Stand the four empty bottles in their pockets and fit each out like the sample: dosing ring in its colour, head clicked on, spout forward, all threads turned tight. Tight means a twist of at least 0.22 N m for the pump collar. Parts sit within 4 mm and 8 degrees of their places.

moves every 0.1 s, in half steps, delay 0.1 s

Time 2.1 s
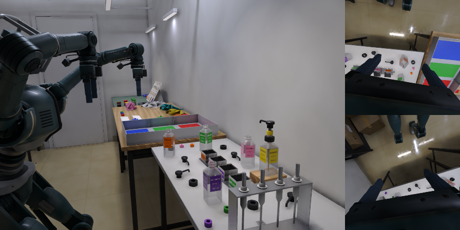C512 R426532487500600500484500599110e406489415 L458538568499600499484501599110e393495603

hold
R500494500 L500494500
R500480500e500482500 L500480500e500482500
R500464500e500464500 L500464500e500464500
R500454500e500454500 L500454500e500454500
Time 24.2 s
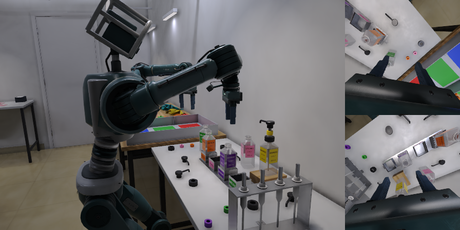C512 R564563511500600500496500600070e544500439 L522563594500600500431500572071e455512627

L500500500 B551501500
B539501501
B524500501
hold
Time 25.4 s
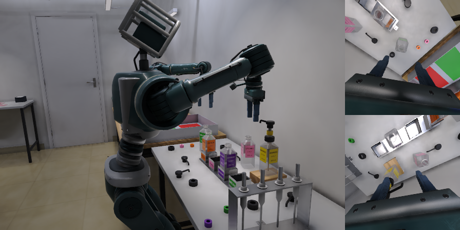C512 R587563518500600500496500600070e567500446 L544563600500600500431500572071e477512634

R497522570 L501570498
R502544586 L502582496
R512568584 L502576496
R519582570 L501554498
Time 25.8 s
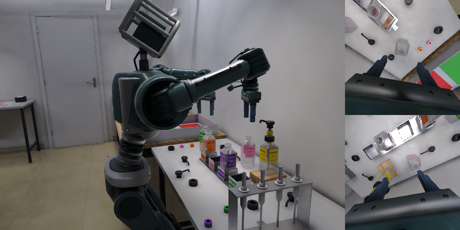C512 R586567531500600500496500600078e568503459 L545576600500600500431500572079e478516634

R517574546 L500528500
R512556526 L500510500
R507530513 L500502500
R504512504500502500500
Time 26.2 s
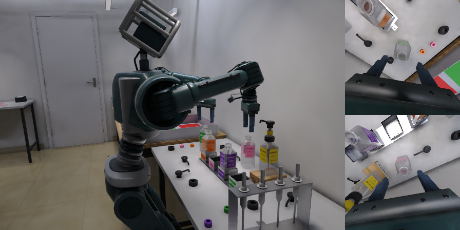C512 R589582542500600500496500600078e568513471 L545584600500600500431500572079e479518635

hold
hold
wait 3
L501500498
hold
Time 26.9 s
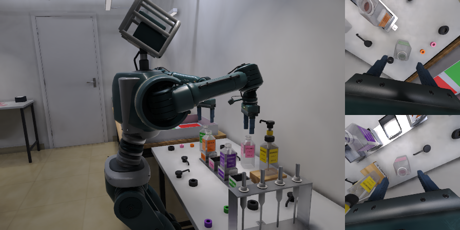C512 R590583543500600500497500600078e568514472 L545584600500600500431500572079e479518635

hold
hold
R498516499500498500500 L499516497
R498536499e501510503 L498534495e507502499
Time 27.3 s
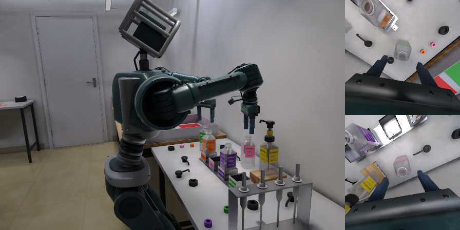C512 R590584543500600500497500600078e568514472 L545584599500600500430500572079e479518634

R498552499 L498550495
R498558499 L499558497
R500562500 L501562498
R500560500 L500558500
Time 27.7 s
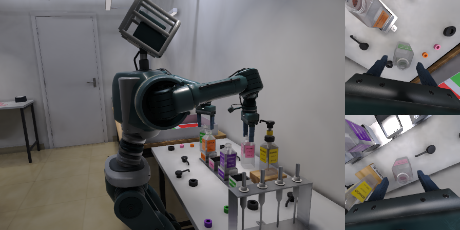C512 R589595543500600500496500600078e569518473 L544595598500600500430500572079e481520634

R500550500 L500548500
R500534500 L500536500
R500518500 L500520500
hold
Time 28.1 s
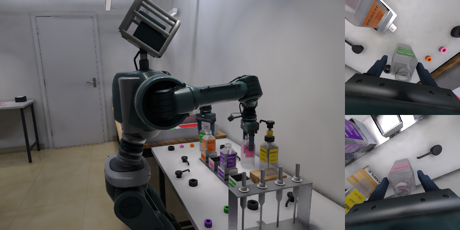C512 R589604543500600500496500600078e569524474 L545604598500600500430500572079e483524634

hold
R500500500500500500460 L500498500500500500460
R500500500500500500460 L500498500500500500460
R500500500500500500460 L500500500500500500460
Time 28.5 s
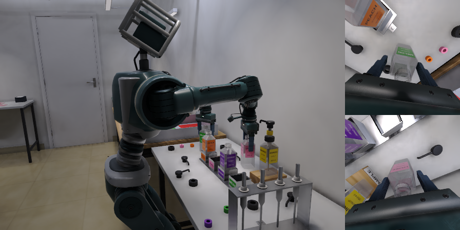C512 R589604543500600500496500600071e569525474 L545604598500600500430500572075e484524634

R500500500500500500460 L500500500500500500460
R500500500500500500460 L500500500500500500460
R500500500500500500490 L500500500500500500490
R500500500500500500490 L500500500500500500490
